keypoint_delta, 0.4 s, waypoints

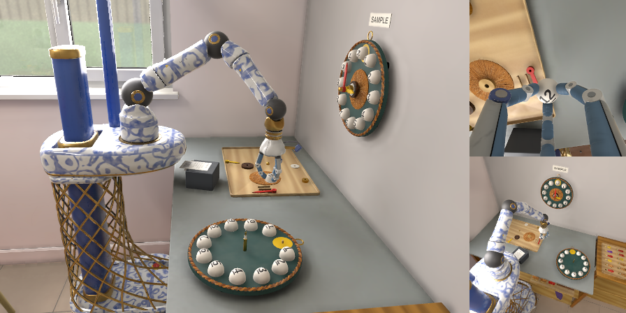R 150 566 1199, 0 100 0, -61 1 -80, 29, tips 0 -24 145, 20 12 145, -18 10 146. Base. Camera 660, 1 38 92, 100 -3 0

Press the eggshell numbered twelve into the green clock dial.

R506488353496500484505499516t500524488i470482480m530483479 B500500500
